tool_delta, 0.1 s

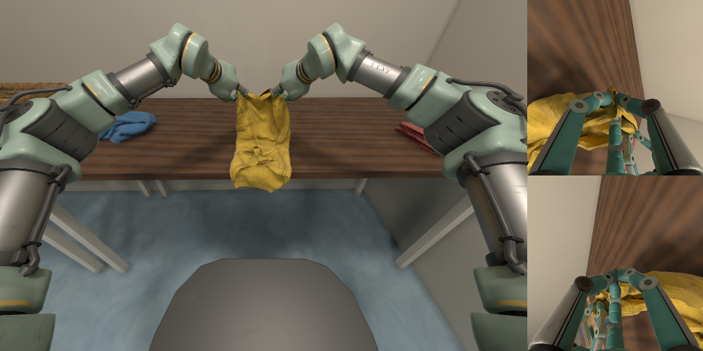R 57 170 627, -33 54 78, -16 78 -61, 1, tips 0 -3 146, 6 6 148, -12 7 144. L -82 170 627, 32 54 78, -17 -78 61, 4, tips 0 8 147, 9 -6 147, -9 -5 146. Base. Head 0 40. Camera 1132, 0 65 76, 100 0 0

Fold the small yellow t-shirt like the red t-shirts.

R508492531505499499543t500531476i462476459m534480470 L511508528495500501539t500467475i464522464m537522465
